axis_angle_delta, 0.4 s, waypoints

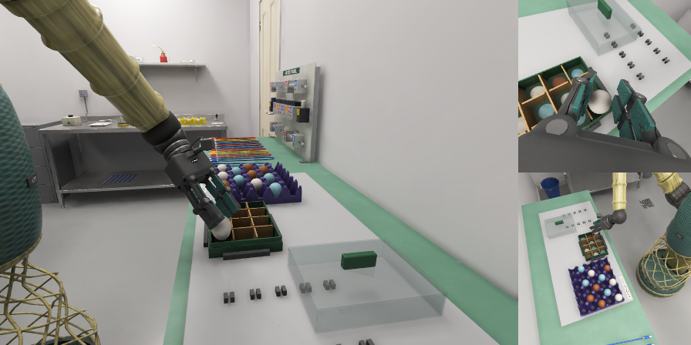R 635 -361 107, 43 -56 -71, -84 -55 -7, 38. Base. Camera 521 -870 355, 35 89 -30, 93 -36 0

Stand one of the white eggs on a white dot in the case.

position: 0.0 0.1 -1.0; gripper: 3.6
